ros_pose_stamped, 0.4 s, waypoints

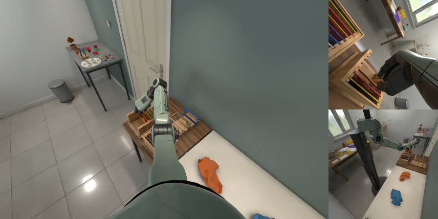R 673 357 180, 29 29 -91, -81 58 -7, 11, tips 20 41 149, 31 71 150, 8 71 150, -14 48 79. Base. Head 17 47. Camera 106 23 889, 65 19 -74, 29 -96 0
pose: {position: {x: 0.6725, y: 0.3569, z: 0.1805}, orientation: {x: -0.455, y: 0.866, z: 0.065, w: 0.199}}
gripper: {position: 0.0109}
thumb: {thumb_x: 0.0198, thumb_y: 0.0411, thumb_z: 0.1486}
index: {index_x: 0.0311, index_y: 0.0712, index_z: 0.1496}
middle: {middle_x: 0.0082, middle_y: 0.0711, middle_z: 0.1499}
ring: {ring_x: -0.0135, ring_y: 0.0485, ring_z: 0.0792}
base: {forward: 0.0000, left: 0.0000, turn_left: 0.000}
head: {pan: 0.292, tilt: 0.827}

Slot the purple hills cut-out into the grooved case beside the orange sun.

pose: {position: {x: 0.6756, y: 0.3487, z: 0.1900}, orientation: {x: -0.210, y: 0.962, z: 0.018, w: 0.172}}
gripper: {position: 0.0111}
thumb: {thumb_x: 0.0199, thumb_y: 0.0411, thumb_z: 0.1486}
index: {index_x: 0.0311, index_y: 0.0717, index_z: 0.1496}
middle: {middle_x: 0.0082, middle_y: 0.0703, middle_z: 0.1498}
ring: {ring_x: -0.0135, ring_y: 0.0485, ring_z: 0.0793}
